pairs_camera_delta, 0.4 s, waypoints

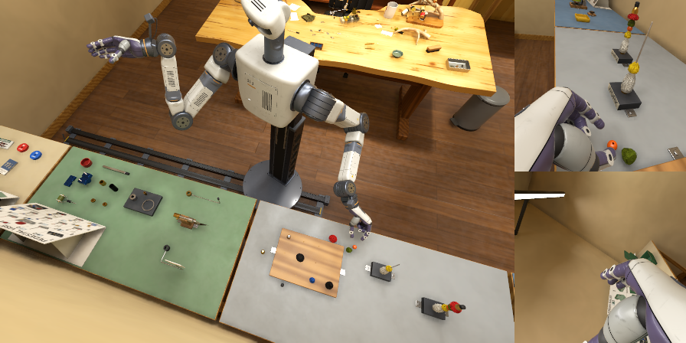R -540 -408 890, -59 65 -47, -80 -52 29, 96, tips 15 -12 123, 21 106 124, 4 106 125, -13 107 122, -28 104 102. L 441 285 1129, -17 95 27, -97 -21 15, 16, tips 15 -25 124, 15 -69 126, 6 -43 74, -10 -40 66, -22 -39 59. Base. Camera 1186, -2 -49 -87

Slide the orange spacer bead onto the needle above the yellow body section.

R: position x=+0 y=+1 z=-1 rotation rx=+0.1 ry=+0.0 rz=+0.0 | L: position x=+0 y=+13 z=+13 rotation rx=+0.1 ry=+1.7 rz=+3.0 grip=-1 thumb thumb_x=+0 thumb_y=+1 thumb_z=+0 index index_x=+0 index_y=+1 index_z=+0 middle middle_x=+0 middle_y=+0 middle_z=+0 ring ring_x=+0 ring_y=+0 ring_z=+0 little little_x=+0 little_y=+0 little_z=-1 | base forward=+0 left=+0 turn_left=+0.0
